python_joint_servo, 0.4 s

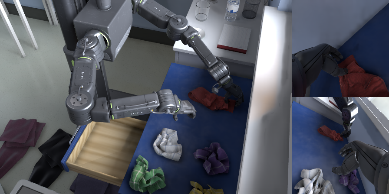R joints 98 75 -100 107 105 -52 -24, 496 -291 251, 0 1 -100, 64 77 0, 45, tips 13 11 104, 18 68 105, 4 68 105, -10 68 102, -23 69 92. L joints 79 -12 -99 29 60 -52 55, 691 -62 135, 0 0 -100, -100 0 0, 34, tips 12 -16 105, 18 -62 105, 4 -62 105, -11 -63 102, -23 -65 91. Torso joints 565. Base. Camera 606 -992 1217, -23 60 -77, 95 32 -3
right.servo_j([1.710, 1.309, -1.749, 1.860, 1.841, -0.909, -0.415])
right.gripper.move(0.045)
right.move_thumb(0.013, 0.011, 0.104)
right.move_index(0.018, 0.068, 0.105)
right.move_middle(0.004, 0.068, 0.105)
right.move_ring(-0.010, 0.068, 0.102)
right.move_little(-0.023, 0.069, 0.092)
left.servo_j([1.386, -0.209, -1.730, 0.503, 1.051, -0.908, 0.960])
left.gripper.move(0.034)
left.move_thumb(0.012, -0.016, 0.105)
left.move_index(0.018, -0.062, 0.105)
left.move_middle(0.004, -0.062, 0.105)
left.move_ring(-0.011, -0.063, 0.102)
left.move_little(-0.023, -0.065, 0.091)
torso.move(0.565)
base.move(0.000, 0.000, 0.000)

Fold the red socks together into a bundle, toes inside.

right.move_thumb(0.012, 0.010, 0.104)
right.move_ring(-0.011, 0.067, 0.102)
right.move_little(-0.023, 0.070, 0.092)
left.servo_j([1.383, -0.195, -1.731, 0.531, 1.047, -0.912, 0.976])
left.move_thumb(0.012, -0.016, 0.104)
left.move_index(0.018, -0.063, 0.105)
left.move_middle(0.003, -0.063, 0.105)
left.move_ring(-0.011, -0.063, 0.103)
